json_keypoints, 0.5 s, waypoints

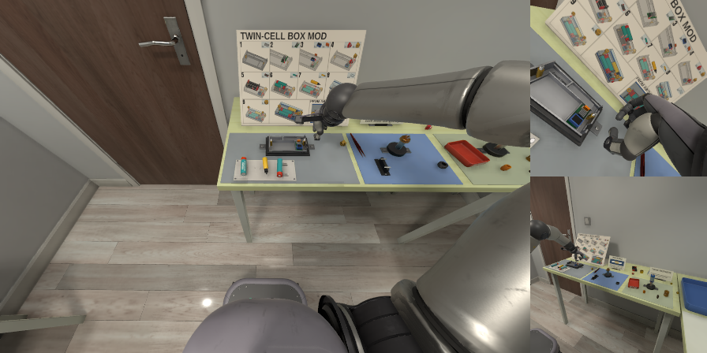R 564 -156 69, 0 0 -100, 100 -10 0, 7, tips 14 25 91, 16 53 92, 5 36 61, -8 33 54. Base. Camera 124 0 455, 58 1 -82, 1 -100 0
{"arm": {"points": [563.2, -155.7, 189.3, 550.2, -154.4, 69.3, 577.1, -157.1, 69.4], "thumb": [14.1, 25.2, 90.7], "index": [15.8, 53.1, 91.7], "middle": [5.3, 36.3, 61.2], "ring": [-8.3, 33.5, 54.0]}, "base": [0.0, 0.0, 0.000]}

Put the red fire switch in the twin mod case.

{"arm": {"points": [470.9, -345.9, 217.1, 455.1, -344.3, 97.1, 487.3, -347.5, 97.1], "thumb": [14.2, 20.7, 90.3], "index": [13.8, 57.1, 91.7], "middle": [5.3, 36.5, 61.8], "ring": [-8.3, 33.4, 54.6]}, "base": [-0.3, -0.2, 0.000]}
